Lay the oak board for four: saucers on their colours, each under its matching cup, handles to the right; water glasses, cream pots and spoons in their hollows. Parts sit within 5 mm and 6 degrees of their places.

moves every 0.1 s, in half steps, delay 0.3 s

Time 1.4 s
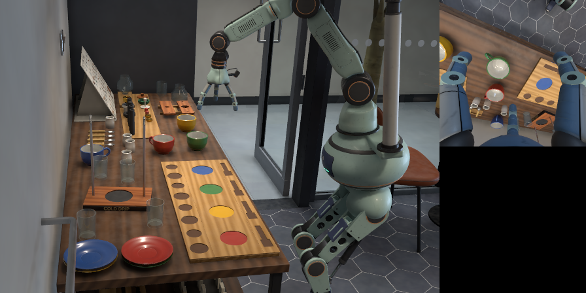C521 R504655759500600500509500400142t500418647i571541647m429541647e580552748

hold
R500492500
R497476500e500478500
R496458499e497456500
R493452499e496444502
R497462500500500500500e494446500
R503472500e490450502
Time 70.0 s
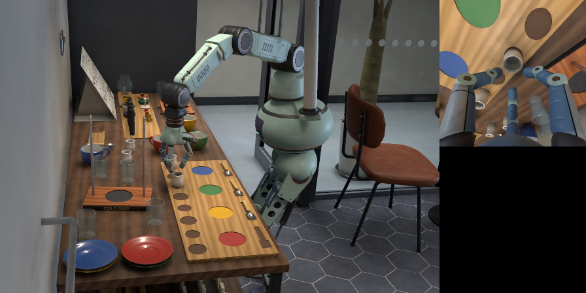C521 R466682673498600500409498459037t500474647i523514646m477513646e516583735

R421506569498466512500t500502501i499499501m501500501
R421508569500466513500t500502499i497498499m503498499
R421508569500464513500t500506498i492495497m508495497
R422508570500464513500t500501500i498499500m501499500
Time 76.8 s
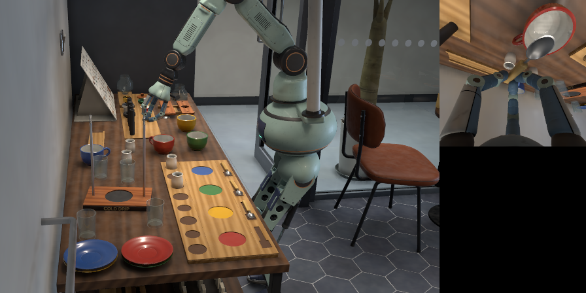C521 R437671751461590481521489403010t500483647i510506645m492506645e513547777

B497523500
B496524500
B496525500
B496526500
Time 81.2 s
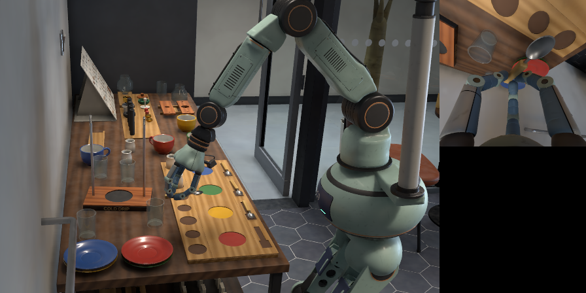C521 R477671586461590481522489403010t500483647i510506645m492506645e553547613

B496525500
B497523500
B497521500
B497519500
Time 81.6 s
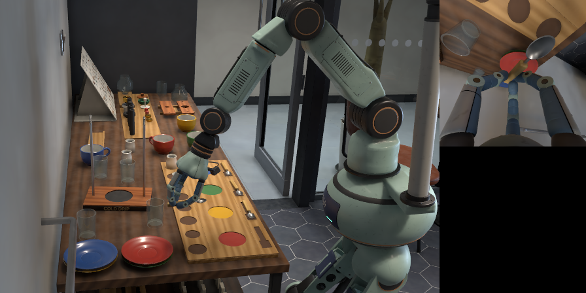C521 R480671575461590481522489403010t500483647i510506645m492506645e556547602

B497518501
B497517501
B497516500
B498514500
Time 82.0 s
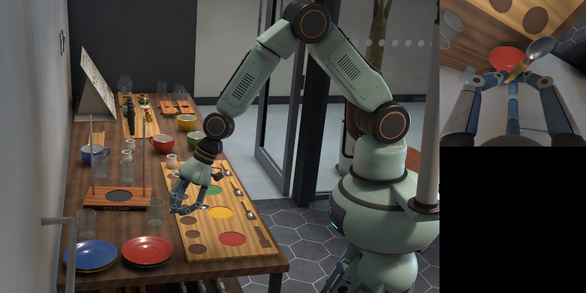C521 R483671566461590481522489403010t500483647i510506645m492506645e558547593

B499512500
B499510500
B499508500
B499507500
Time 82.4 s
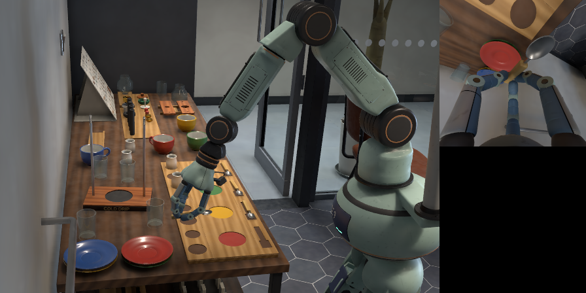C521 R484671560461590481522489403010t500483647i510506645m492506645e560547587

B499505500
B499503500
hold
hold
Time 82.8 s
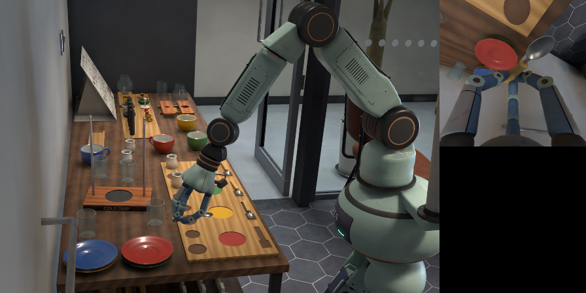C521 R485671557461590481522489403010t500483647i510506645m492506645e561547584

hold
hold
R510488506500506500500
R521480515501514498500
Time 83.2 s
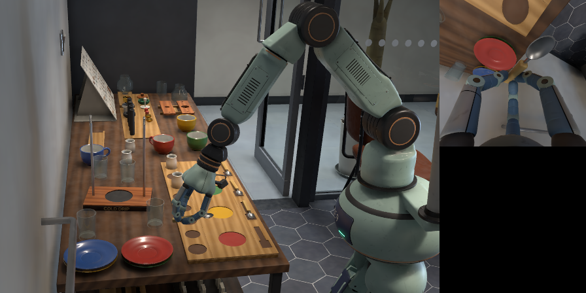C521 R485671556461590481522489403010t500483647i510506645m492506645e561547583

R529486522503518497500
R530500523503520497500
R527506520501520498500
R524508518501518498500
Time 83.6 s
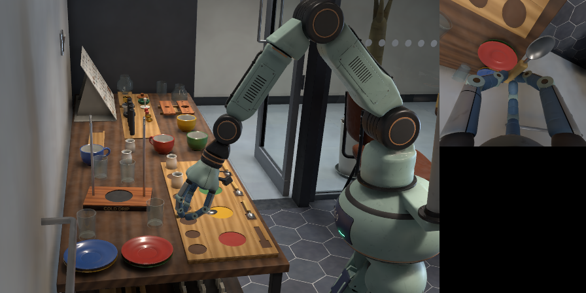C521 R489669559460591485514490402010t500483647i510506645m492506645e565543584

R521508515501514498500
R520508514501514498500
R521510515501516498500
R523512517503516500500
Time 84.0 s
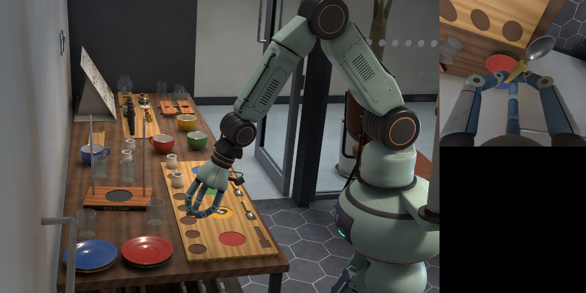C521 R495670563460591490501490401010t500483647i510506645m492506645e567542584

R530516520504518498500
R535520524504524498500
R544524529504530498500
R550530534504534498500
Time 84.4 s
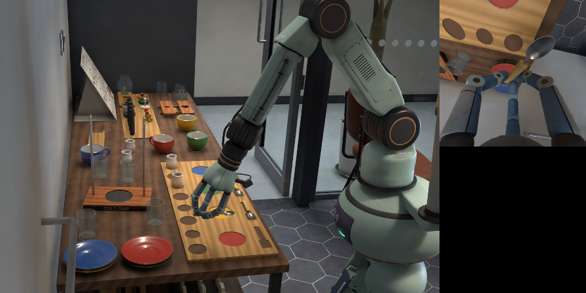C521 R500673568461592497489492401010t500483647i510506645m492506645e567541584

R547530534504536498500
R544526532504536498500
R539522528504536498500
R536522525507536498500
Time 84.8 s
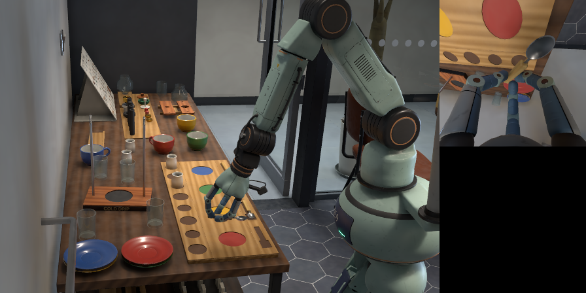C521 R510679575463592509465495406010t500483647i510506645m492506645e567542582

R533522526507536498500
R533522526507536498500
R535522524507536498500
R535522524507536498500
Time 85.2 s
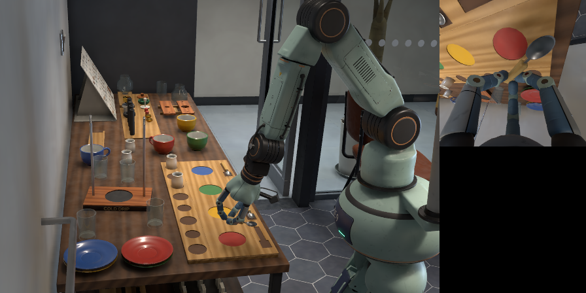C521 R518684581468592522441499419010t500483647i510506645m492506645e565544579

R532520524507536498500
R532522524507536498500
R532522524507536498500
R535522524507536498500
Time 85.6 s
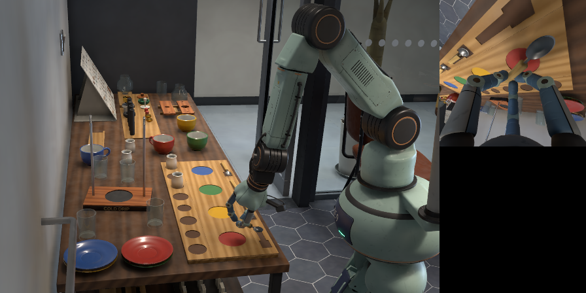C521 R526688587477591534421503439010t500483647i510506645m492506645e562548576

R535520524508534499500
R533520526508534499500
R529518522508530499500
R524516518506526500500
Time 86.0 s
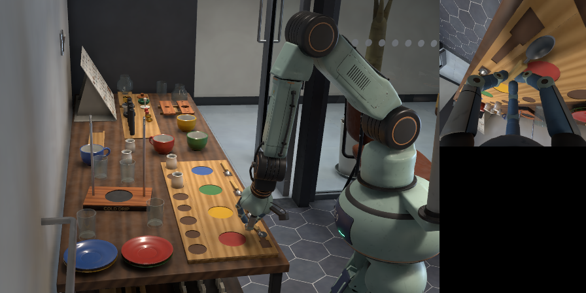C521 R534693593489589544408507463010t500483647i510506645m492506645e558553574

R512508510503516500500
R505502504
hold
hold
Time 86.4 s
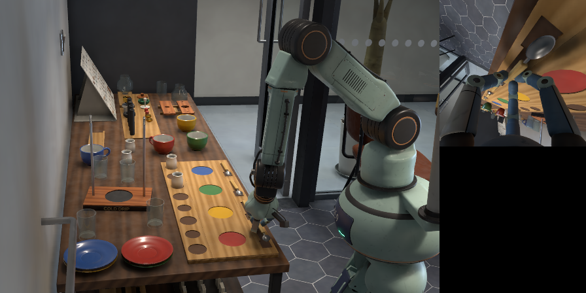C521 R539696597498587549402508481010t500483647i510506645m492506645e555556574

R496506499500498500500
R494510498
R496510499
R498508499
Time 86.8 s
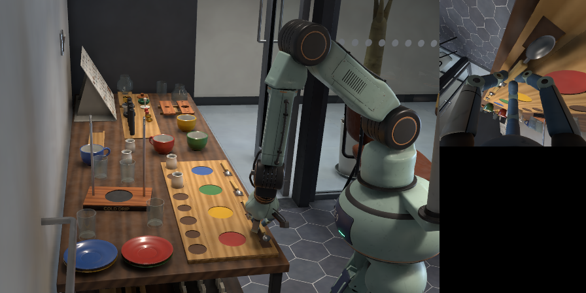C521 R539697597498587549402508481010t500483647i510506645m492506645e554557574

hold
R502502501
hold
hold
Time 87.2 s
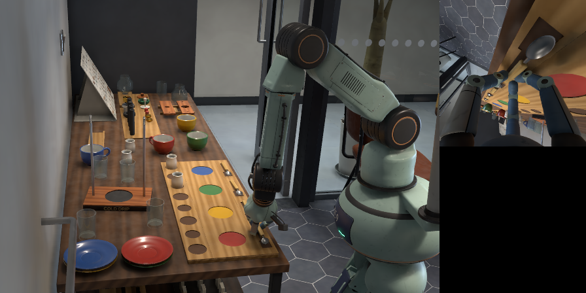C521 R538698596497587549402508480010t500483647i510506645m492506645e553558573

hold
Rt500506498i500497499m499497500
Rt500499500i499500500m501500500
Rt500498500i502501500m498501500
Rt500496500i504502500m496502500
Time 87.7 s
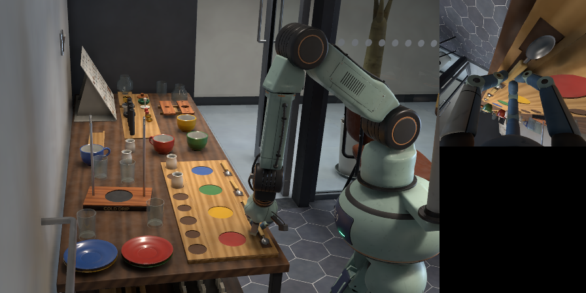C521 R539698596497587549402508480010t500483647i510506645m492506645e553558573

Rt500495499i508504500m491504500
Ri507504501m492504501
Rt500499500i507503502m493503502
Ri507503502
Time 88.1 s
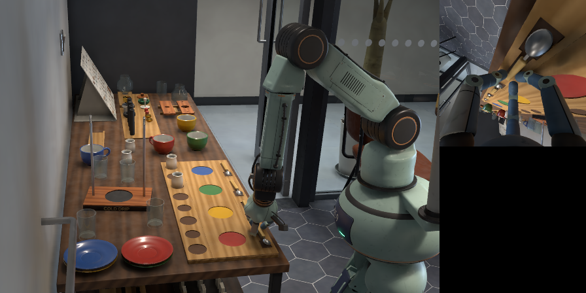C521 R539698596497587549402508480018t500479647i512508645m488508645e553558573

Ri508503503
Ri509504503
Ri510504504
Ri511504504
Ri511504504
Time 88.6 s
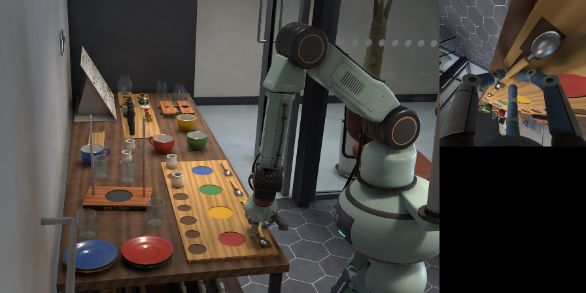C521 R539698597497587549402508480025t500478647i515510645m481511647e553558573

Ri512504504
Ri512505504
Ri513505505
Ri514505505
hold
Ri514505505
Ri515505505
Rt500502500i512503504m501499500
Rt500505500i501499502m504497500
R497506500t500505500i498498501
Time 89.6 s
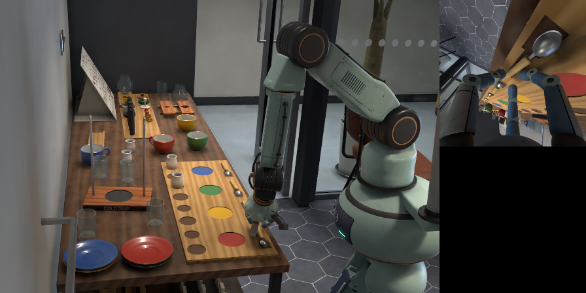C521 R538698596497587549402508480027t500478647i517511646m481511647e554558574

R497506500t500505500i498498501m505498500
Rt500501499i501500500m501500499
Rt500504498i497498498m505497497
Rt500508497i493496497m509495496
Rt500509497i491494496m511494495
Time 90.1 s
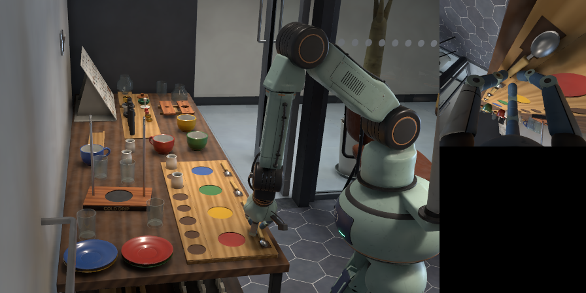C521 R538698596497587549402508480016t500483647i513508646m486508647e553558573

hold
Rt500501500i499498500m501499500
Ri500499500m499501501
Rt500500499i501499500m498501501
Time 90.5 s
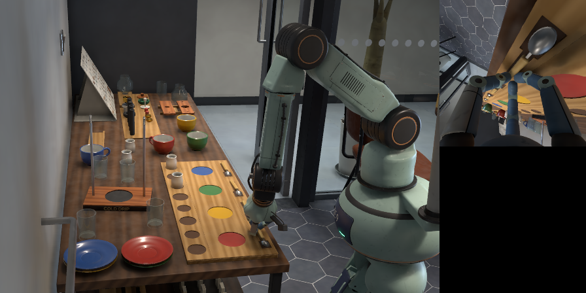C521 R538698596497587549402508480002t500489645i508506643m494504643e553558573

Rt500499500i502500500m497502501
Rt500494501i506502502m493504502
Rt500491502i510505503m490506503
Rt500491502i510505503m490506503
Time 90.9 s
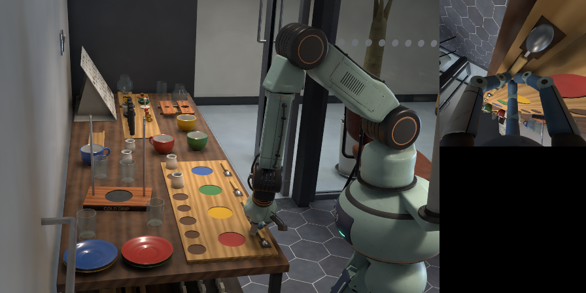C521 R538698596497587549402508480004t500489645i508506644m493504643e553558573

Rt500493501
Rt500497500i508504502
Ri509504502m499501500
Ri510505503
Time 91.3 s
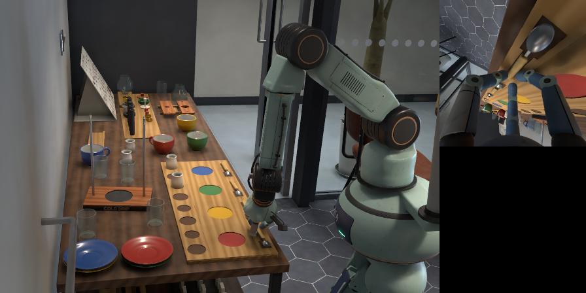C521 R538698596497587549402508480021t500480647i513508645m483510646e553558573

Ri510505503
Ri511505504
Ri511505504
Ri512505504
Ri512505504
R488492495498496499500i513505505
R472472487497494497500i513505505
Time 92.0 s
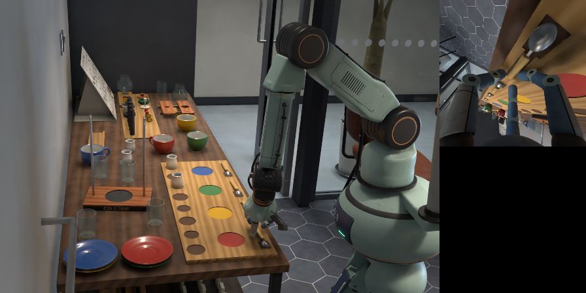C521 R538698596497587549402508480026t500478646i516510645m481511647e554558573

R445464475491490495500i510505503
R419468463485486493500i498499499
R404478456482484490500i493497498
R400486455481482492500i492496498
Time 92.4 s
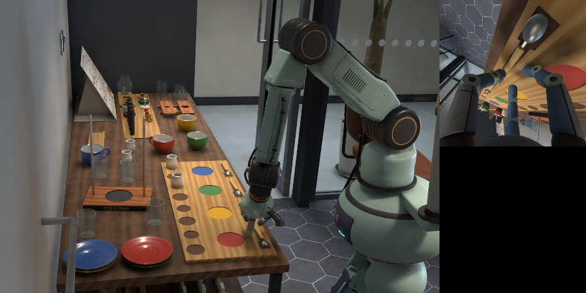C521 R532693593497589546404509475035t500478646i528515649m481511647e556554575

R401492456481482492500
R400494455481480492500t500499500i498500499m498501500
R398496453481480495500t500487500i510506499m488507500
R398496453480480496500t500475500i521512499m478513500
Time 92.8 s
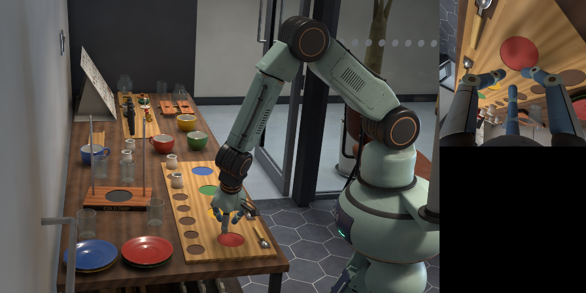C521 R510689583498594533408512462029t500478646i521511647m481511647e554556578

R401496453480480496500t500466500i529517500m470517500
R401496453480480496500t500464500i533519500m467519500
R400500455481480497500t500464500i530518500m470517500
R401508456480480499500i520512499m479512499
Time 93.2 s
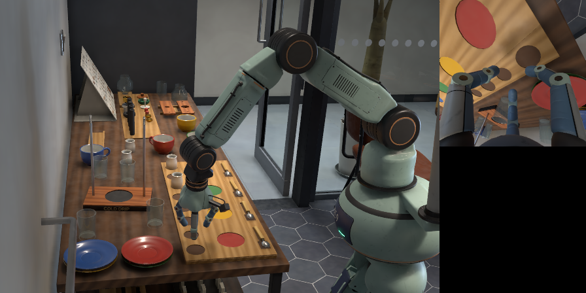C521 R488688572499598518415509448074t500454647i538522647m462522647e547565578

R414518462483482499500t500491500i512507499m488507499
R437530473487486500500t500496499m495503499
R463528485492492501500
R485514496t500498499
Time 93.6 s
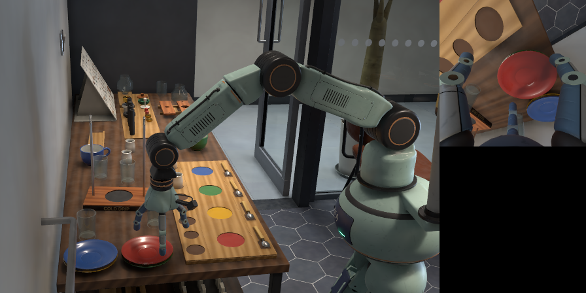C521 R467690562501600504424503435142t500419647i568540647m431540647e539583578

hold
R500500500t500501500
hold
hold
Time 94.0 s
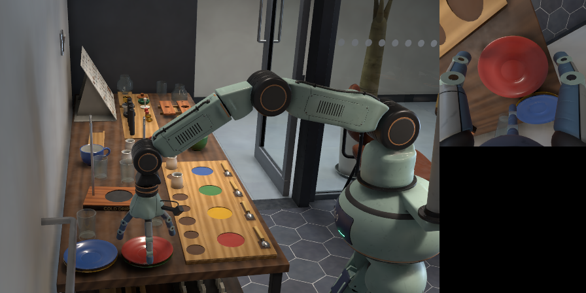C521 R462693560501600501426501432142t500417646i571541647m429541647e536590578

R500508500499500502500
R496518499
R496526499
R497526500t500501500i499499500m501499500
R500520500t500512500i490494500m510494500
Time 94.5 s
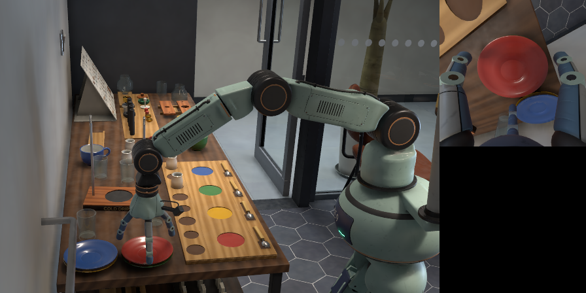C521 R462695560500600500426500432142t500418646i571541647m429541647e536591578

R500512500t500512500m510494500
R498506499i491495499m509495499
Rt500501502i497497503m501499502
Rt500508504i488492505m510494504
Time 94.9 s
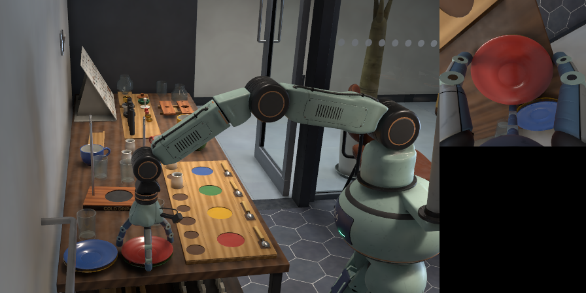C521 R461700560500600500426500432135t500424647i565538647m435537647e535595578

Rt500516504i479486505m519489505
Rt500517504
Ri480487504
hold
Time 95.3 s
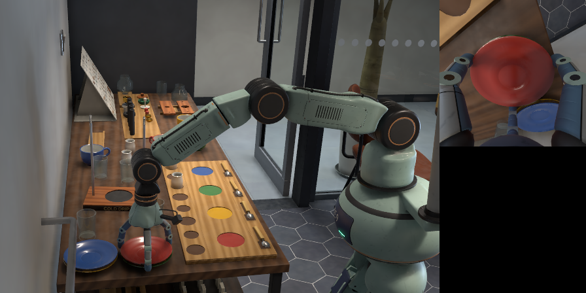C521 R461700560500600500426500432133t500424647i564538648m437536648e535595578

R506490502i481487504
R515468507i481486504
R535454517499498502500
R563456527
R582470533500496500500
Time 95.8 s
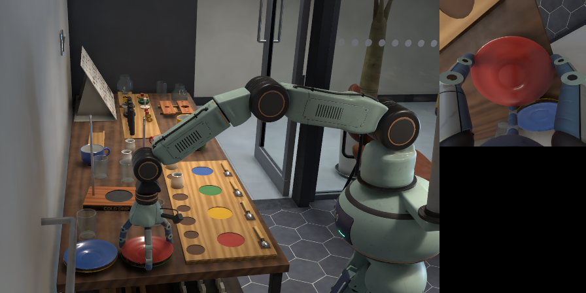C521 R463697560500600500426500432132t500425648i564537648m438536648e536591578

R591488535501496498500
R592500536501496498500
R591508538500496497500m517488504
R590510536500496497500
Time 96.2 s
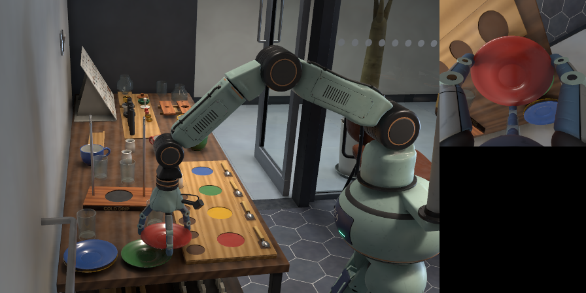C521 R479691567499600500428499431132t500424648i564537648m438536648e543571582

R590512536501496498500
R591512538501496498500
R590512536501496498500
R582510533501496498500
